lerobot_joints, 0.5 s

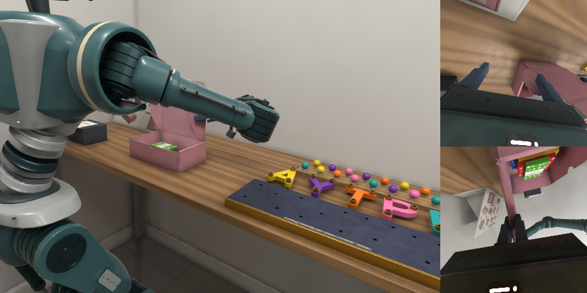R joints 61 47 -68 83 138 -57 101, 520 -101 164, 3 94 -35, -100 3 -1, 8. L joints 79 38 -71 73 95 -89 33, 558 184 162, -2 -34 -94, -3 -94 34, 100. Torso joints 402. Base. Camera -376 -691 408, 83 46 -31, 50 -86 7
{"right_j1.pos": 61.5, "right_j2.pos": 46.8, "right_j3.pos": -68.3, "right_j4.pos": 82.9, "right_j5.pos": 138.0, "right_j6.pos": -57.1, "right_j7.pos": 100.6, "right_grip.pos": 8, "left_j1.pos": 78.9, "left_j2.pos": 37.5, "left_j3.pos": -70.8, "left_j4.pos": 73.4, "left_j5.pos": 95.3, "left_j6.pos": -88.9, "left_j7.pos": 32.5, "left_grip.pos": 91, "t1.pos": 401.5, "forward.pos": 0.0, "left.pos": 0.0, "turn_left.pos": 0.0}

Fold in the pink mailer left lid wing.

{"right_j1.pos": 61.5, "right_j2.pos": 46.9, "right_j3.pos": -68.3, "right_j4.pos": 83.1, "right_j5.pos": 137.9, "right_j6.pos": -56.8, "right_j7.pos": 100.6, "right_grip.pos": 7, "left_j1.pos": 76.3, "left_j2.pos": 43.4, "left_j3.pos": -69.8, "left_j4.pos": 89.6, "left_j5.pos": 95.2, "left_j6.pos": -87.4, "left_j7.pos": 42.2, "left_grip.pos": 91, "t1.pos": 401.6, "forward.pos": 0.0, "left.pos": 0.1, "turn_left.pos": 0.0}
